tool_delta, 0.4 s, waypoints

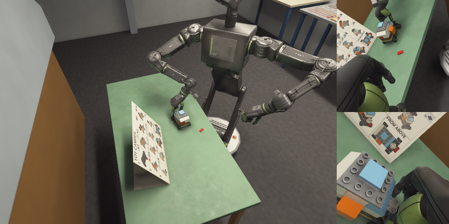R 15 969 1000, 0 100 -1, -91 -1 -42, 14, tips 15 27 124, 16 68 125, 6 45 62, -10 42 56, -22 42 51. L 403 832 763, 0 100 1, 90 1 -44, 25, tips 16 -19 124, 15 -74 125, 6 -44 74, -10 -40 66, -22 -39 59. Base. Camera 1773, -3 69 72, 100 5 0

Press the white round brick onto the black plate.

R500500514499499500487t503523492i503477492m500500500r500499500l500500500 L500499500499500500499t500500500i500501500m500500500r500500500l500500500 B500500500
